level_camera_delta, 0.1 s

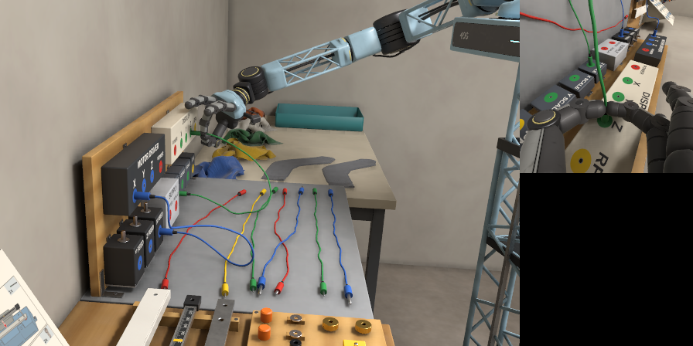R -145 354 1455, -48 42 -77, -4 -89 -46, 0, tips 0 -13 156, 30 96 176, 0 8 158, -30 96 175. Base. Camera 529, 1 30 95, 100 -4 0

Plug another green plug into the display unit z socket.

R503500499500499500509t500491501i500521487m500510500r500523486 B501500500
